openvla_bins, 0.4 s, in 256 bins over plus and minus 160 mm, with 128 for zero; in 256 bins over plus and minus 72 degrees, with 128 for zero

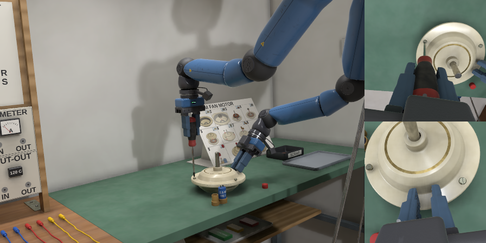R 204 170 1433, -55 81 -20, -46 -9 88, 20. L 33 38 1362, 6 99 14, 84 -13 53, 30. Base. Camera 438, -6 -99 -14

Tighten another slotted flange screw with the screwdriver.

128 128 128 128 128 128 53 127 129 128 123 60 118 1 128 128 128
